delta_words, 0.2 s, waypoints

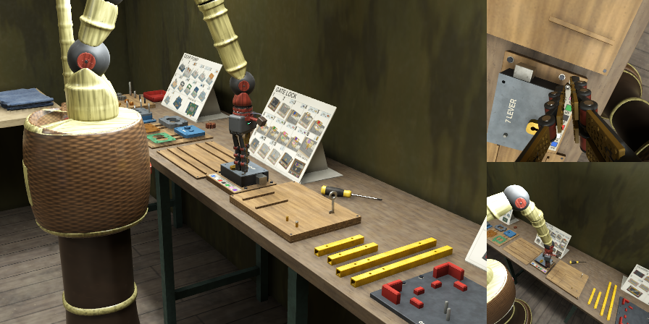R -7 701 1975, 0 100 -1, -61 -1 -79, 7. Base. Camera 801, 0 33 94, 100 1 0

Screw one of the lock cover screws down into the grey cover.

R left 28 up 1 away 59 ccw 14 close 7 B500500500
